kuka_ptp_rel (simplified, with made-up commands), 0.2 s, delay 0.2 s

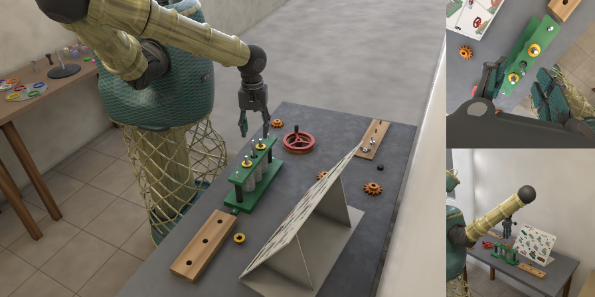R joints 151 42 29 133 -63 -57 -49, 529 -217 247, 0 1 -100, -95 -32 0, 54. Torso joints 645. Base. Camera 982 -1028 862, -47 65 -59, 85 52 -10

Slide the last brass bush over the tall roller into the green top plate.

PTP_REL {A1 -0.04, A2 3.20, A3 -1.38, A4 -1.10, A5 -1.85, A6 -1.82, A7 -10.42}
